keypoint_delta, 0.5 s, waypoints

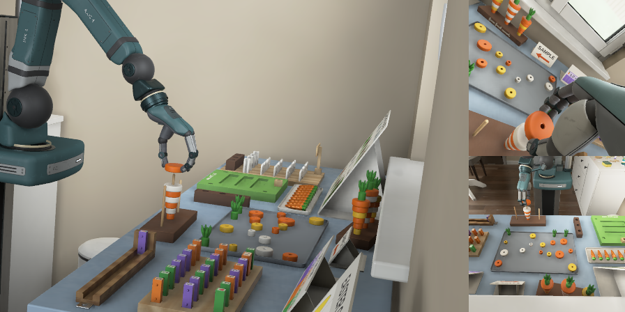R -102 359 1782, 0 100 0, 87 0 -49, 41, tips 15 19 124, 24 75 125, 6 75 125. Base. Camera 515, 2 18 98, 100 -10 0

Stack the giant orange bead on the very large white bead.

R498500499513501492487501506t501512498i499493499m500494498
